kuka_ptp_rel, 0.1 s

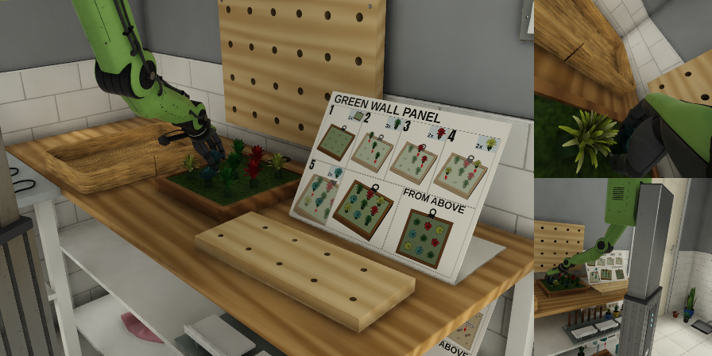R joints 22 -8 43 -16 -39, 602 -65 54, 30 -24 -92, 83 54 13, 24, tips 15 25 123, 21 64 125, 4 63 124, -13 62 121. Torso joints 890. Base. Camera -603 -776 549, 84 39 -36, 41 -91 -4

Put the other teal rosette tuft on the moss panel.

PTP_REL {A1 -0.52, A2 -0.04, A3 1.26, A4 -0.73, A5 -0.09}
GRIP(51.7)
SET_thumb({thumb_x -0.1, thumb_y -9.5, thumb_z 1.0})
SET_index({index_x 0.0, index_y 8.4, index_z 1.0})
SET_middle({middle_x 0.0, middle_y 7.3, middle_z 0.9})
SET_ring({ring_x 0.0, ring_y 14.2, ring_z 0.0})
